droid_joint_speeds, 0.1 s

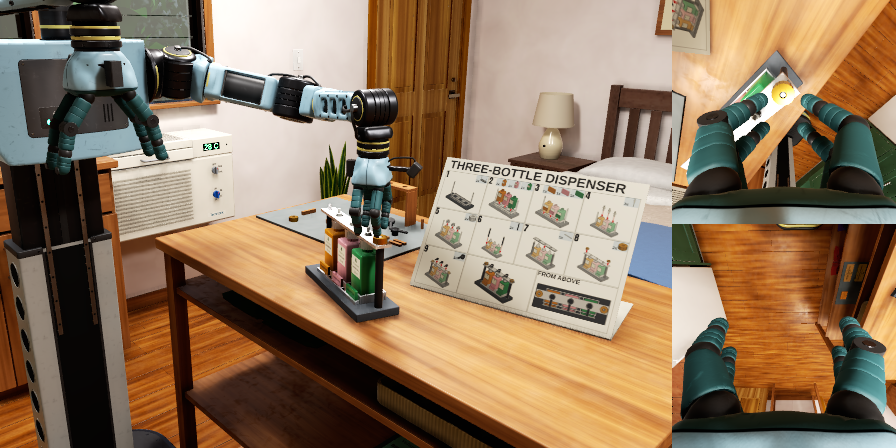R joints 115 21 -101 65 -69 98 133, 555 -125 382, 0 0 -100, 0 100 0, 112, tips 19 -66 131, 19 66 131, -19 66 131, -19 -66 131. L joints 72 46 -65 66 -106 95 -44, 575 355 188, 0 0 -100, 49 -87 0, 33, tips 18 25 131, 19 -25 131, -19 -25 131, -19 24 131. Torso joints 796. Base. Camera 1352 -445 548, -70 64 -31, 67 74 1

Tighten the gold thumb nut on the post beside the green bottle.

[0.00, 0.00, 0.00, 0.00, 0.00, 0.00, 0.00, 0.00, 0.000, 0.000, 0.000, 0.000, 0.000, 0.000, 0.000, 0.000, 0.000, 0.000, 0.000, 0.000, -0.04, -0.19, 0.09, -0.25, -0.13, -0.03, 2.04, 0.70, 0.000, 0.000, 0.000, 0.000, 0.000, 0.000, 0.000, 0.000, 0.000, 0.000, 0.000, 0.000, 0.000, 0.000, 0.000, 0.00]
